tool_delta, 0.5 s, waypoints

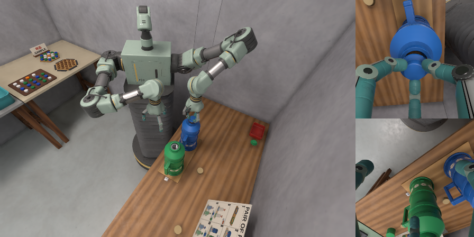R -89 730 574, -1 100 0, 99 1 -10, 127, tips 0 -72 147, 62 35 147, -62 36 147. L 118 719 593, 2 100 0, -99 2 14, 25, tips 0 20 146, 18 -10 145, -18 -10 145. Base. Camera 1025, 3 78 63, 100 -4 0

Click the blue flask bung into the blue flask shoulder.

R500500500500500500501t500501500i500500500m500500500 L499500491500500500485t500492497i491505497m510506496 B500500500
